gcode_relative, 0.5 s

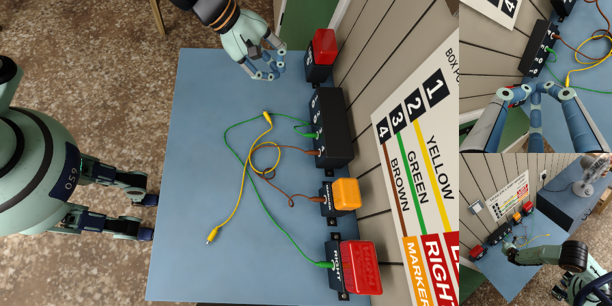R 584 196 198, 71 -10 -70, -70 8 -71, 2, tips 0 -8 147, 8 5 147, -8 5 147. Base. Camera 491 -191 628, -1 39 -92, 100 3 0

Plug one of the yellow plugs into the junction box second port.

G91 G1 X4.1 Y-13.8 Z-23.2 A0.0 B5.5 C19.9 S25.1
M100 (thumb) 0.0 -8.4 0.3
M100 (index) 6.5 4.0 0.3
M100 (middle) -6.5 3.0 0.3
